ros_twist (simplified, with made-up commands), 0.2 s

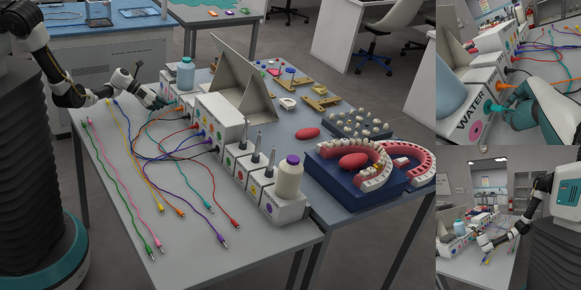R 443 -512 47, 57 -58 -58, -71 -70 0, 0, tips 15 38 123, 17 54 125, 6 43 71, -10 40 63, -21 39 57. Base. Camera -1160 -1138 1022, 80 18 -57, 28 -96 9

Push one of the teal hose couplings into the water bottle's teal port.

twist: {linear: {x: 0.016, y: -0.016, z: 0.003}, angular: {x: 0.00, y: 0.00, z: 0.00}}
gripper: {position: 0.000}
thumb: {thumb_x: 0.000, thumb_y: 0.000, thumb_z: 0.000}
index: {index_x: 0.000, index_y: 0.000, index_z: 0.000}
middle: {middle_x: 0.000, middle_y: 0.000, middle_z: -0.006}
ring: {ring_x: 0.000, ring_y: 0.000, ring_z: -0.005}
little: {little_x: 0.000, little_y: 0.005, little_z: -0.009}
cmd_vel: {linear: {x: 0.000, y: 0.000}, angular: {z: 0.00}}
